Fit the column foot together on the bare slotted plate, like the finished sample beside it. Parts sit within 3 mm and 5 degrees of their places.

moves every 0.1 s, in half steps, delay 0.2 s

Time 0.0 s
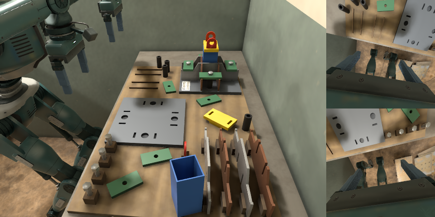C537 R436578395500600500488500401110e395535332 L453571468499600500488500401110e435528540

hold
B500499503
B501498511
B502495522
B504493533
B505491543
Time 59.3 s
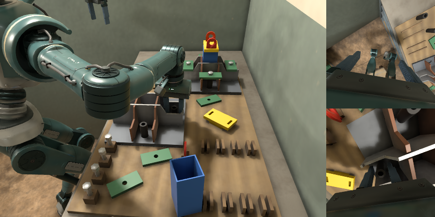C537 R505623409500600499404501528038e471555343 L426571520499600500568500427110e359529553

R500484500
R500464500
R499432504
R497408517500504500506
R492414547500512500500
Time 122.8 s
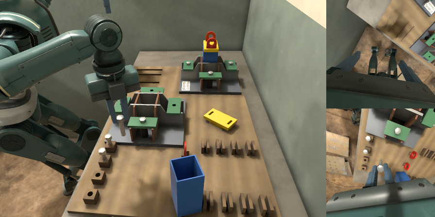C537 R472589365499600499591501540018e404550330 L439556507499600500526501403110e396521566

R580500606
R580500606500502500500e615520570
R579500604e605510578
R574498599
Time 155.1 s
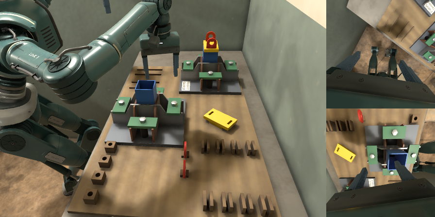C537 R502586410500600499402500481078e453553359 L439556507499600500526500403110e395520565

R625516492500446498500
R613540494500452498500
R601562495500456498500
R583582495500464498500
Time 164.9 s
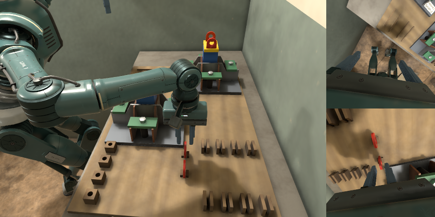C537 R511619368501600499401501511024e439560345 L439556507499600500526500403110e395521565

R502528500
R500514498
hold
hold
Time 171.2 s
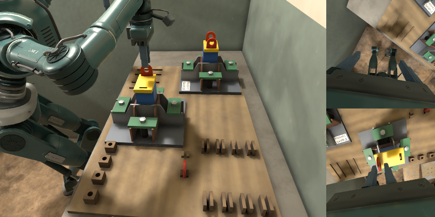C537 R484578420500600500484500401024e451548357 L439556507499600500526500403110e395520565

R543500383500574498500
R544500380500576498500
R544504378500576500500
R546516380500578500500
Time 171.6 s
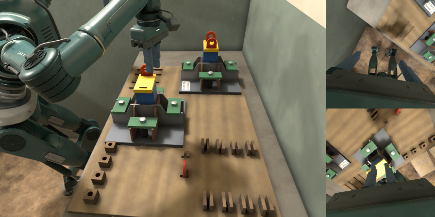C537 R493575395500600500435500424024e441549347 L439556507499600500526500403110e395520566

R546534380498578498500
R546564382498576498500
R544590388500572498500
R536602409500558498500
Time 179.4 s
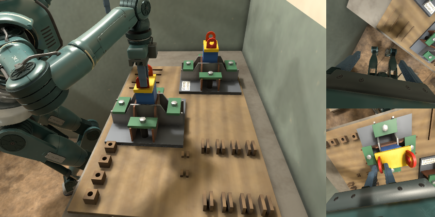C537 R484586402501600499511501599025e439551345 L439556507499600500526500403110e395520566

R591496456
R574500456e518492519
R558502455e513490514
R540500457
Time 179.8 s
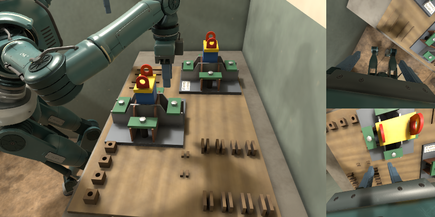C537 R505582392500600499511501599040e446550352 L439556507499600500526500403110e395520566

R522500459500500500500
R502500461
R483500461
R463500463
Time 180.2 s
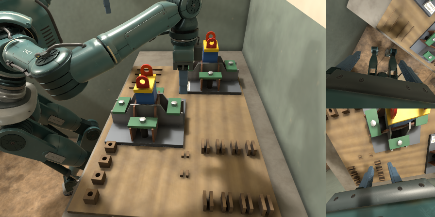C537 R512582384500600499511501599040e447549353 L439556507499600500526500403110e395520566

R445502465
R427502466
R411500468
R398500471500500500500
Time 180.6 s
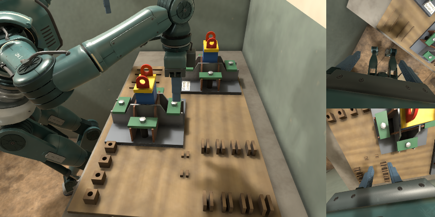C537 R503582375500600499511501599040e436551343 L439556507499600500526500403110e395520566

R397502475
R423508484e436514469
R458514493e464510485
R483510497e484506493
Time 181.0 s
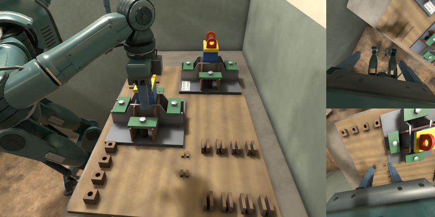C537 R482583369501600499511501599040e419554334 L439556507499600500526500403110e395520566

Re495500497
hold
hold
hold
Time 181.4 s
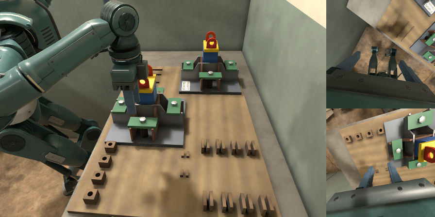C537 R478584369501600499511501599040e417554333 L439556507499600500526500403110e395520565

hold
hold
hold
hold
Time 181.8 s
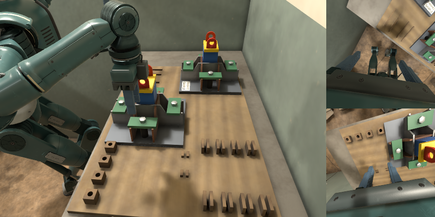C537 R478584369500600499511501599040e417554333 L439556507499600500526500403110e395520565

hold
hold
hold
hold
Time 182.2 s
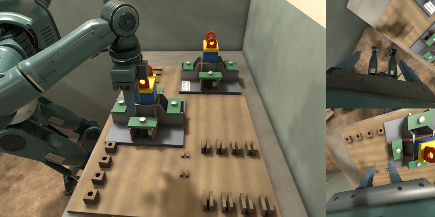C537 R478584369500600499511501599040e417554333 L439556507499600500526500403110e395520565

done
